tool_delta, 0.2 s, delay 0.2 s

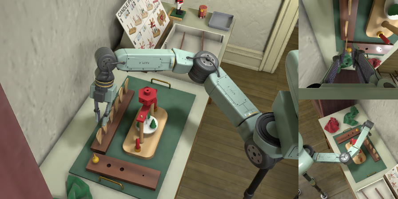R -155 957 752, -10 95 -29, 97 3 -25, 19. Base. Camera 1910, 2 75 66, 100 -3 0

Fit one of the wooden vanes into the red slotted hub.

R502492520499496506500 B500500500
